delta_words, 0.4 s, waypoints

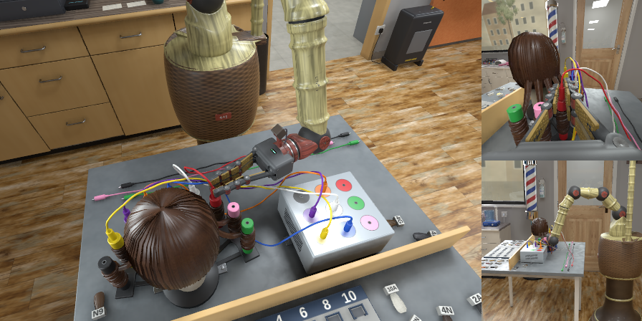R -62 510 390, -86 4 -51, -51 -1 86, 12. Base. Camera 674, -2 74 68, 100 2 0

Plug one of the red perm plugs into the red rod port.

R up 1 away 1 tipaway 0 open 10 B500500500
